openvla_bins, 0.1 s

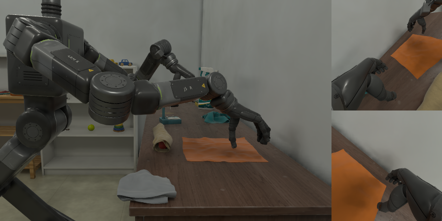R 257 97 841, 14 96 24, 98 -18 12, 72, tips 15 3 124, 21 90 125, 4 90 125, -12 91 122, -28 91 109. L 81 -63 1122, 2 99 15, -98 -1 22, 72, tips 15 -3 125, 21 -90 126, 4 -90 125, -13 -91 122, -27 -92 108. Base. Camera 1108, 1 -98 -18

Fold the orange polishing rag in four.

124 127 128 128 129 131 191 128 128 128 128 128 128 128 128 128 128 128 128 128 129 128 135 135 122 128 125 128 190 128 128 128 128 128 128 128 128 128 128 128 128 128 128 128 128 128 128
